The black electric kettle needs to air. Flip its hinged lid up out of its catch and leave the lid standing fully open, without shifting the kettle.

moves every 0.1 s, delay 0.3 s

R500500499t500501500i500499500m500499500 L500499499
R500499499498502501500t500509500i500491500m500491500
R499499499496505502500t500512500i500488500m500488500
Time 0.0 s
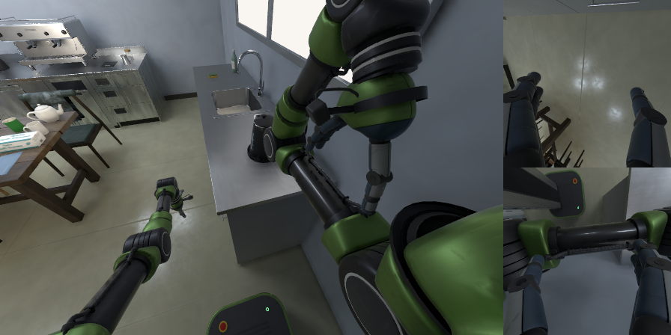C546 R537552299500600500472500596126t500425646i512574647m488574647e524575347 L399715382487588546524548416126t500575645i512426647m488426647e424630292

R498498500493509503500t500511500i500489500m500489500 L501498498
R497498502490513505500t500510499i500490499m500490499
R496497504488516506500t500511500i500489500m500489500
R495497505488518507500t500511500i500489500m500489500
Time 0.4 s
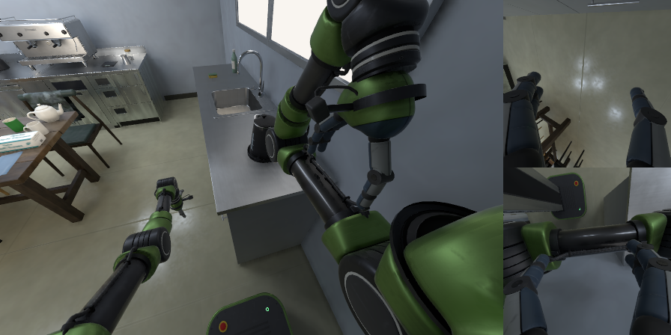C546 R537552300498600496478504597108t500436646i512562647m488562647e527577347 L399715382487588546524548416126t500575645i512426647m488426647e424630292

R495497508488518508500t500512500i500488500m500488500
R494497510489518508500t500511500i500489500m500489500 L500499499
R493498514490518508500t500511500i500489500m500489500
R492498516491519508500t500511500i500488500m500488500
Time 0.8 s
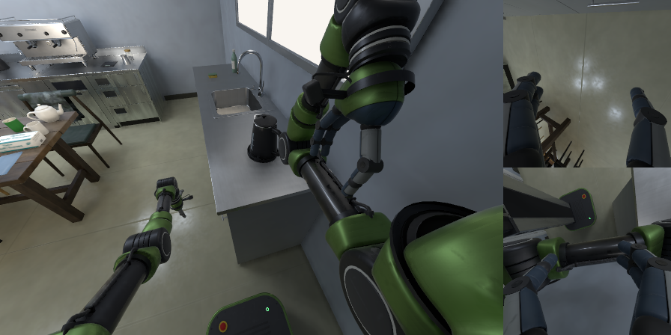C546 R534551301488598482497517598082t500450646i512549647m488549647e539582348 L399715382487588546524548416126t500575645i512426647m488426647e424630291

R492499519492519509500t500504500i500497500m500497500
R492500521492520509500t500516497i500488498m500488498
R492502525493520508500t500503499i500498499m500498499
R492503528494520507500t500515497i500487498m500487498
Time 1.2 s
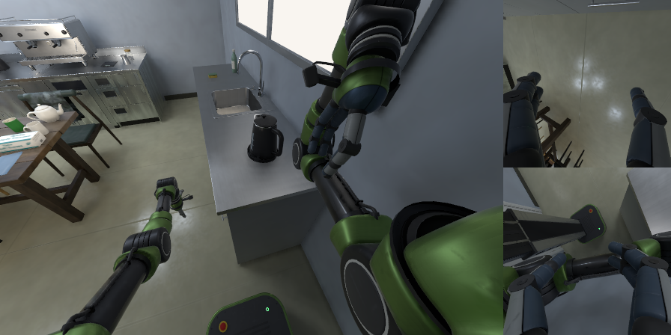C546 R531550307473593475517530594058t500462646i512537647m488537647e550588348 L398715382487588546524548416126t500575645i512426647m488426647e424630292

R491504531494520507500t500497501i500501501m500501501
R491504533494520507500
R491505536494521506500
R492507539494521505500
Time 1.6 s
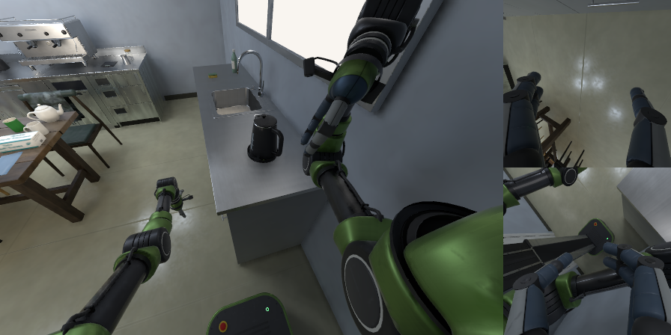C546 R528551318458588476536540584038t500473644i512528646m488528646e558595345 L398715382487588546524548416126t500575645i512426647m488426647e424630292

R491508542494521504500
R491509545494521504500
R490509548494522503500
R490510550493522503500
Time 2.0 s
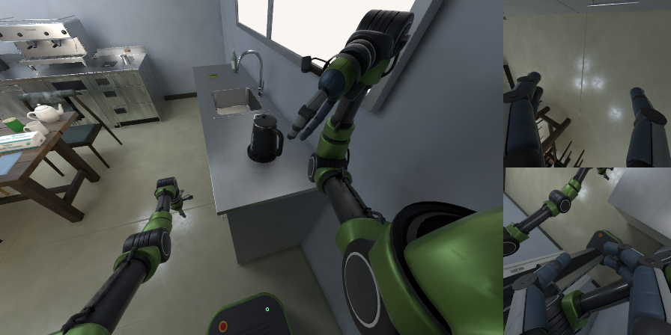C546 R525553332447583481553550569049t500466645i512533647m488533647e562601342 L398715382487588546524548416126t500575645i512426647m488426647e424630292

R490511553493522502500
R490512556494521500500
R491513559495521499500
R491513560495521497500
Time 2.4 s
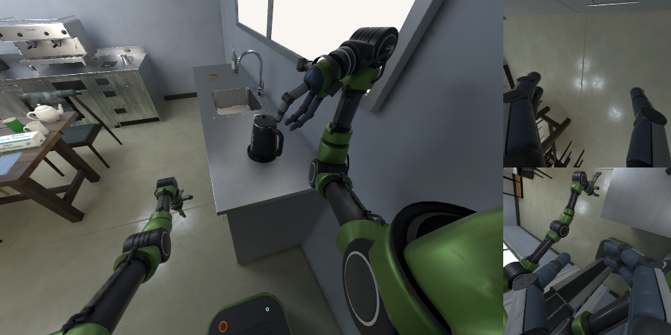C546 R521557351440579488567558548049t500466645i512533647m488533647e563605340 L398715382487588546524548416126t500575645i512426647m488426647e424630292

R492515560495520496500
R493515559496520494500
R494517559497519492500
R495517559497519490500
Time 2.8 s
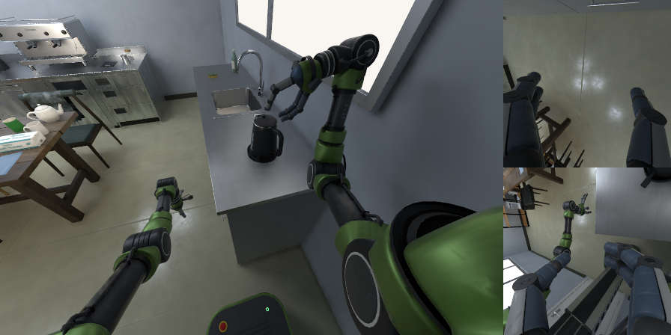C546 R519562373440580497577558525049t500466645i512533647m488533647e561605341 L398715382487588546524548416126t500575645i512426647m488426647e424630292

R496518559497518489500
R496518559497518488500
R496519558496518487500
R496520558496518487500
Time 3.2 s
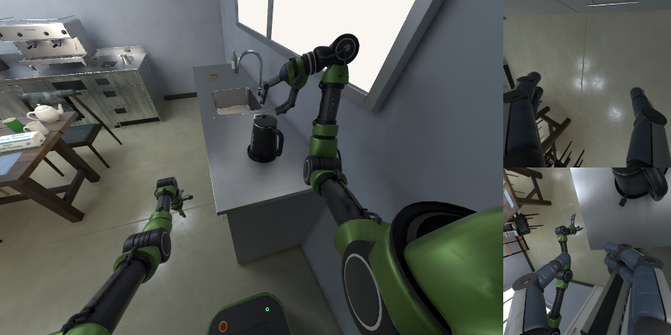C546 R518569395450586505586550503049t500466645i512533647m488533647e557600343 L398715382487588546524548416126t500575645i512426647m488426647e424630291

R495520556495518487500
R494521555496518487500
R494523553496518487500
R494525551497518487500
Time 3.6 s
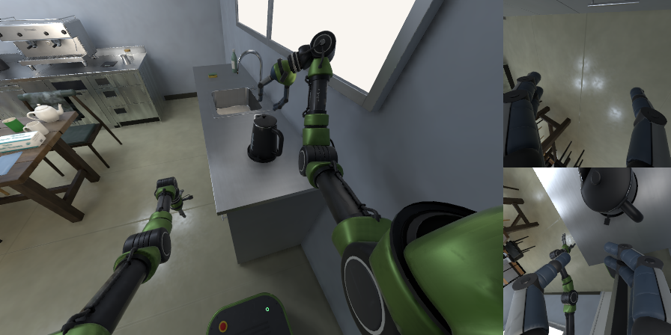C546 R517577417465593507591536480049t500466645i512533647m488533647e552591347 L398715382487588546524548416126t500575645i512426647m488426647e424630291

R496525544498517487500
R497522535499515488500
R498518525500511490500
R498513517501508492500
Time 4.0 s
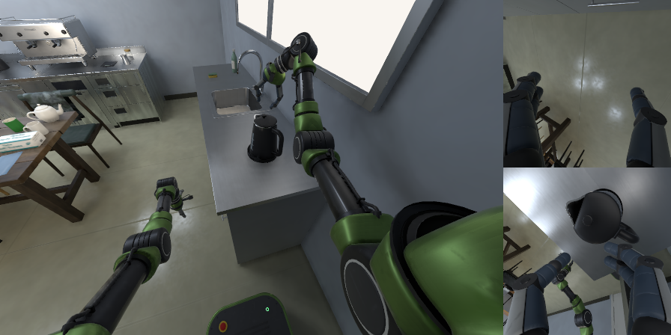C547 R516587435482598506589519459049t500466645i512533647m488533647e546579349 L398715382487588546524548416126t500575645i512426647m488426647e424630291

R499507509
hold
R500499500501501499500
hold
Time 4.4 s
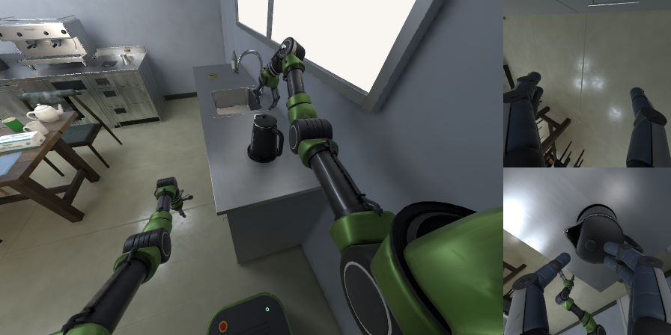C547 R517593443493599507586510449049t500466645i512533647m488533647e542572350 L399715381487588546524548416126t500575645i512426647m488426647e424630291

R499499498
hold
hold
hold
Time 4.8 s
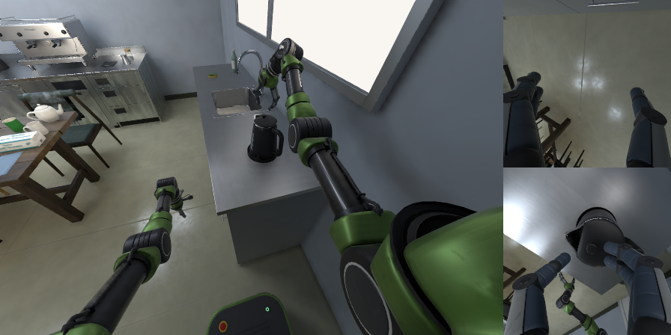C547 R517593444494600508585509448049t500466645i512533647m488533647e542571350 L398715381487588546524548416126t500575645i512426647m488426647e424630291

R499498496
R499498495
hold
hold
hold
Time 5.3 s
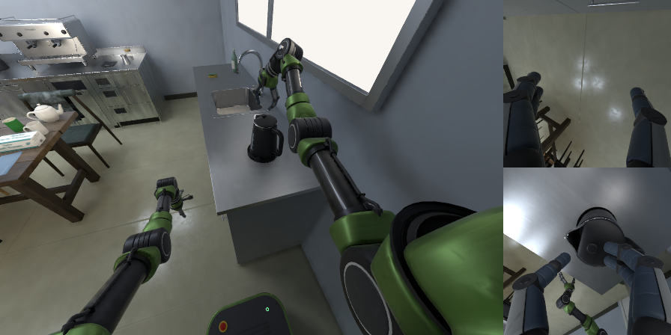C547 R516593444494599508585509448049t500466645i512533647m488533647e542572350 L399715381487588546524548416126t500575645i512426647m488426647e424630291

R501505496t500505500i500495500m500495500
R501511494500501500500
R502518494t500505500i500495500m500495500
R502520494501501500500t500505500i500495500m500495500
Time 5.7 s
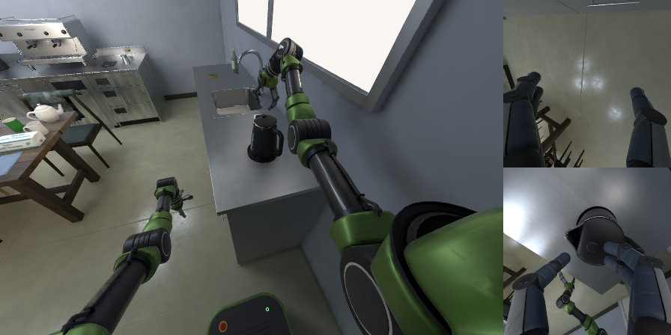C547 R516593443494599508585510448047t500467645i512532647m488532647e542573350 L399715381487588546524548416126t500575645i512426647m488426647e424630291

R501521495501501500500t500505500i500495500m500495500
R501519496t500505500i500495500m500495500
R500515497t500505500i500495500m500495500
R500511498t500505500i500495500m500495500
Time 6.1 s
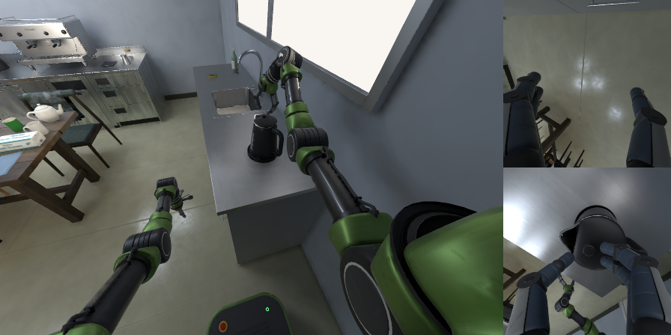C547 R517600442494599508584510447034t500474645i512526647m488526647e542582349 L399715381487588546524548416126t500575645i512426647m488426647e424630291

R500507498t500505500i500495500m500495500
R500504498t500505500i500495500m500495500
Rt500499500i500495500m500495500
Rt500499500i500495500m500495500
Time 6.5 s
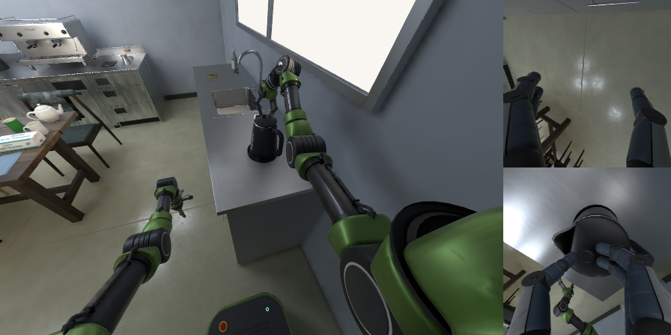C547 R517605441494599509584510447023t500480645i512520647m488520647e542586348 L399715381487588546524548416126t500575645i512426647m488426647e424630291

Ri500495500m500495500
Ri500495500m500495500
Ri500495500m500499500
Ri500494500
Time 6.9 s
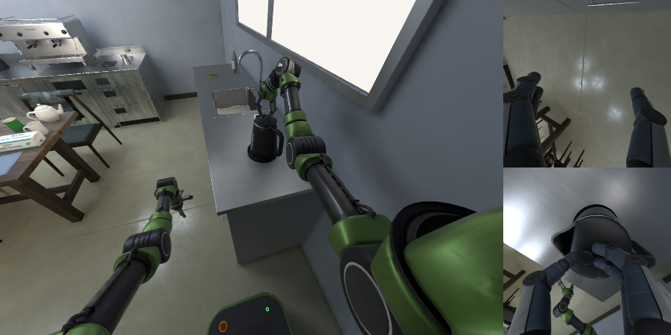C547 R517606441494599509584510447017t500479646i512513647m488514647e542586348 L399715381487588546524548416126t500575645i512426647m488426647e425630291

Rt500508497i500494497m500493497
Rt500516494i500490495m500487495
Rt500516494i500490495m500487495
Ri500490495
hold
Ri500489495
Rm500487495
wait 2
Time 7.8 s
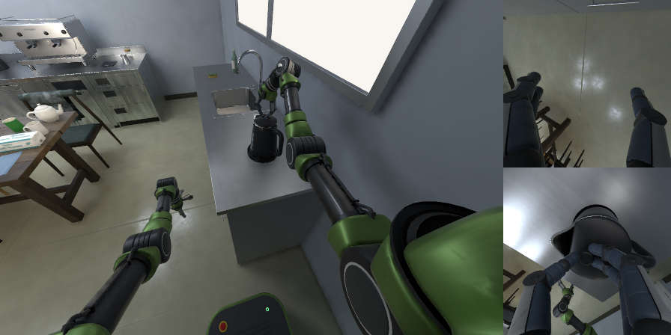C547 R517606441494599509584510447013t500481645i512511646m488512647e542586348 L399715381487588546524548416126t500575645i512426647m488426647e424630291

R500497498502500502500
R501495497505500504500t500515494i500488495
R503492496508500506500m500486494
R504490494511500509500t500516494i500487494m500485494
R505488492514500511500
R506488491517500513500t500518493i500485494m500483493
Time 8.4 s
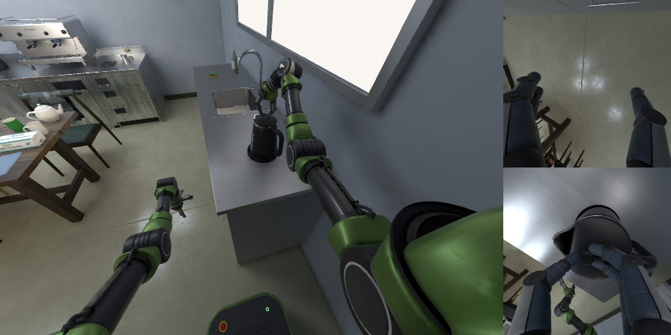C547 R517605441490599514584516448013t500481644i512511646m488512647e543591346 L399715381487588546524548416126t500575645i512426647m488426647e424630291

R507488490518500514500t500519492i500484493m500482492
R507488489518500514500
R508489488518500514500m500483492
R508490488518500514500
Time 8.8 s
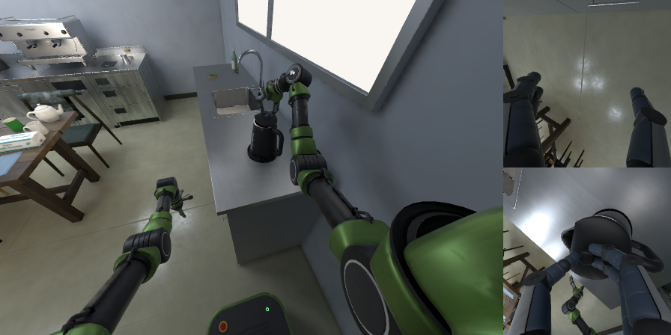C547 R519600439475591532580538453013t500482644i512511646m488512647e548605341 L399715381487588546524548416126t500575645i512426647m488426647e424630291

R508491487518500514500
R509492487518500514500
R509493487518500514500
R509494486518500514500
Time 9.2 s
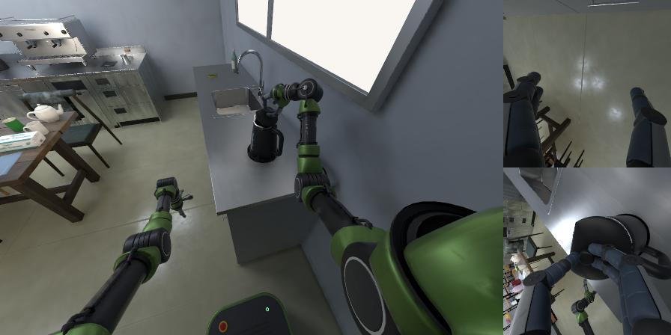C547 R521597436461576552571561464012t500482644i512511646m488512646e553619333 L398715382487588546524548416126t500575645i512426647m488426647e424630291

R509495486518500514500
R510496486518500514500
R510497486518500514500
R509498486518500514500
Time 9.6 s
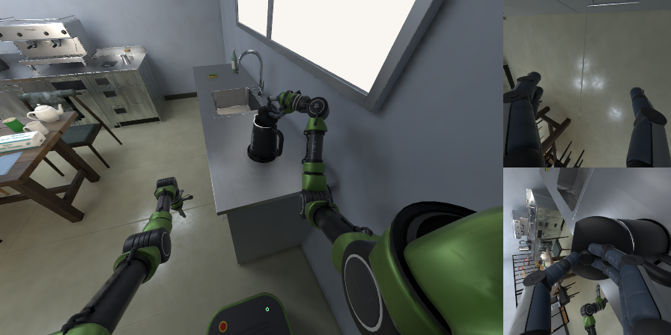C546 R524594432449554567558579480012t500482644i512511646m488512646e556631323 L398715382487588546524548416126t500575645i512426647m488426647e424630291

R509500486518500514500
R509501486517500513500
R509501487516500512500
R507502488514500511500
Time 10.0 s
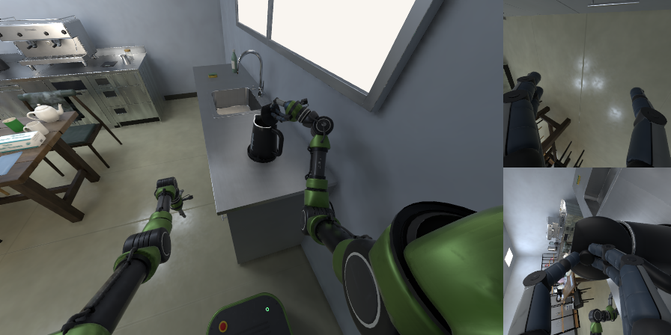C546 R527593428442529576544590499012t500482644i512511646m488512646e557640313 L398715382487588546524548416126t500575645i512426647m488426647e424630291

R505502491511500508500
R503501493508500506500
R502500496
hold
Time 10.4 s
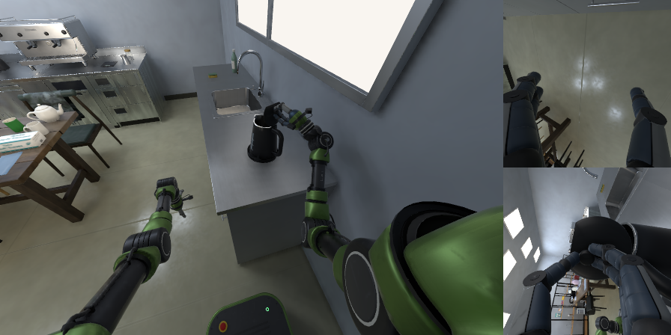C546 R530594424440506580531594516012t500482644i512511646m488512646e557645306 L398715382487588546524548416126t500575645i512426647m488426647e424630292

hold
hold
Rt500509497i500492497m500491497
Rt500501500i500499500m500499500
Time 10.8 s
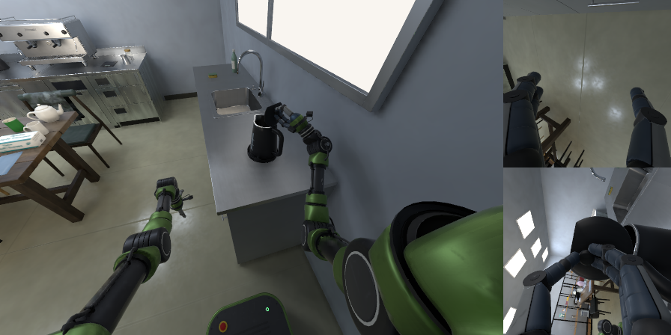C546 R531594424440502580528594519012t500482644i512511646m488512646e557645305 L398715382487588546524548416126t500575645i512426647m488426647e424630292

Rt500499500i500501500m500501500
Rt500498500i500503500m500503500
Rt500497499i500504499m500503499
Rt500492500i500512499m500511499
Rt500488501i500516500m500515500
Rt500492501i500513500m500512500
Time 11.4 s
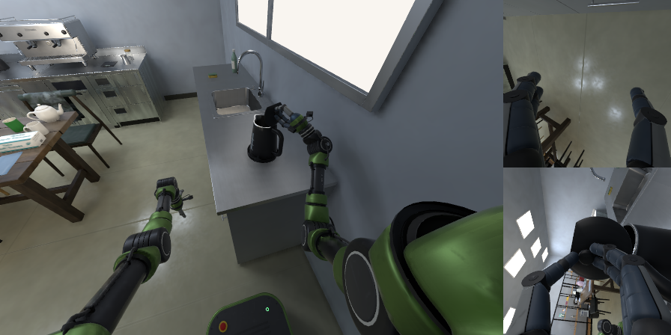C546 R531594424440502580528594519019t500479645i512514647m488515647e557645305 L398715382487588546524548416126t500575645i512426647m488426647e424630292

Rt500498500
Rt500501500m500502500
R501498496
R504497492
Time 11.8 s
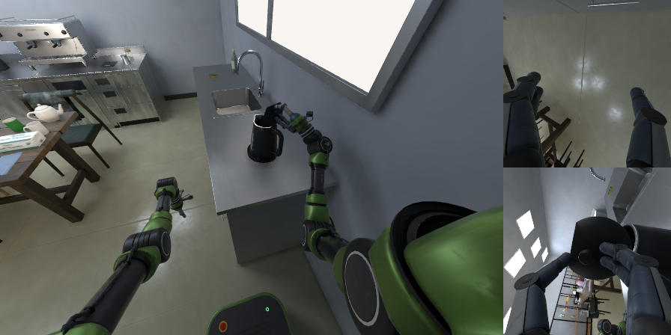C546 R531594424440502580528594519042t500469645i512528646m488529646e557645305 L398715382487588546524548416126t500575645i512426647m488426647e424630292

R510495485
R517491476
R523485470
R526477466
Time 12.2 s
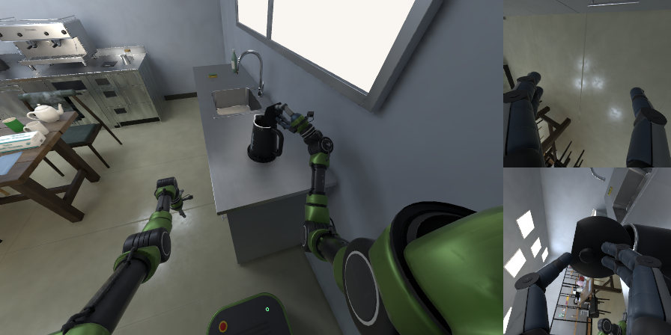C546 R532593422440502580528594519042t500470645i512529646m488529647e558646303 L398715382487588546524548416126t500575645i512426647m488426647e424630292

R524473467
R520471472
R513476481
R507486490
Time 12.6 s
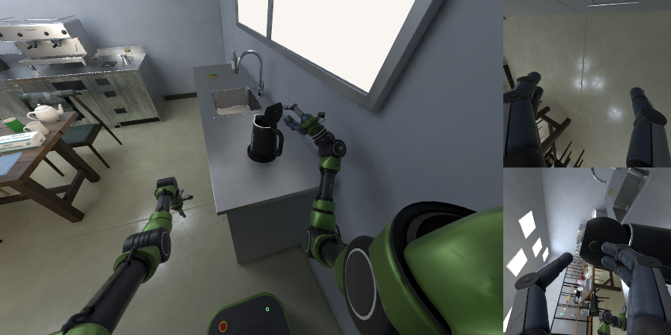C546 R541586411440502580529594519042t500470645i512529646m488529647e561648299 L398715382487588546524548416126t500575645i512426647m488426647e424630292

hold
R500498498
hold
hold
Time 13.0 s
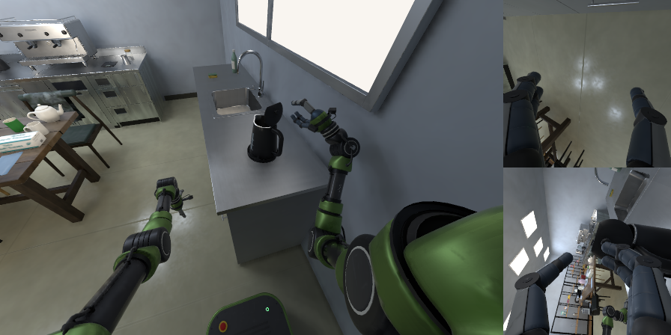C546 R544581406440502580529594519042t500470645i512529646m488529647e562648299 L398715382487588546524548416126t500575645i512426647m488426647e424629292

hold
hold
hold
hold
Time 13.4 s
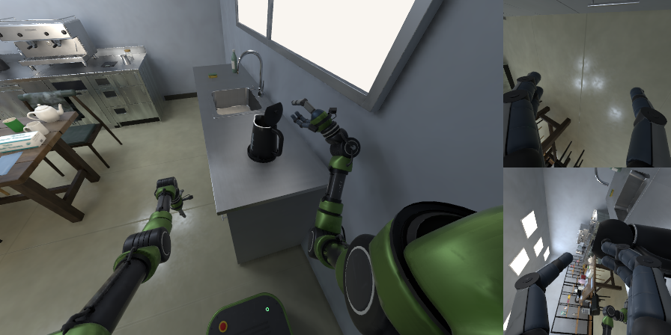C546 R544580406440502580528594519042t500470645i512529646m488529647e562648299 L398715382487588546524548416126t500575645i512426647m488426647e424630292

hold
hold
hold
hold
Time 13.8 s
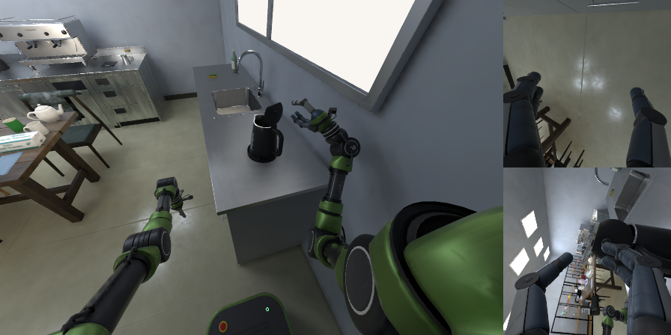C546 R544580406440502580528594519042t500470645i512529646m488529647e562648299 L398715382487588546524548416126t500575645i512426647m488426647e424630292

done
